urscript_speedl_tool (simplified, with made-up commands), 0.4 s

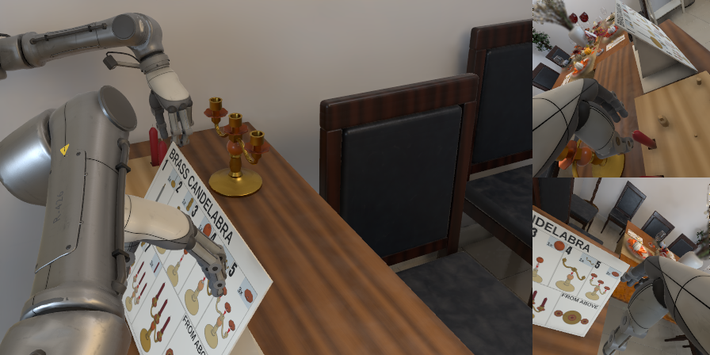R -116 518 573, 1 100 0, 97 -1 25, 104, tips 9 -10 133, 25 112 135, 7 113 135, -11 113 131. L -196 635 1174, 0 100 0, -68 0 74, 35, tips 14 -25 134, 26 -76 136, 7 -77 135, -11 -43 71. Base. Camera 806, 1 53 85, 100 -2 0

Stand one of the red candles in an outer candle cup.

right: speedl(in_tool([0.000, 0.000, 0.000, 0.00, 0.00, 0.00]), a=5)
right: rq_move(0)
right: set_thumb([0.000, 0.000, 0.000])
right: set_index([0.000, 0.000, 0.000])
right: set_middle([0.000, 0.000, 0.000])
right: set_ring([0.000, 0.000, 0.000])
left: speedl(in_tool([0.000, 0.000, 0.020, 0.00, 0.00, 0.00]), a=5)
left: rq_move(170)
left: set_thumb([0.000, 0.000, 0.000])
left: set_index([0.000, 0.000, 0.000])
left: set_middle([0.000, 0.000, 0.000])
left: set_ring([0.000, 0.000, 0.000])
set_base([0.000, 0.000, 0.000])
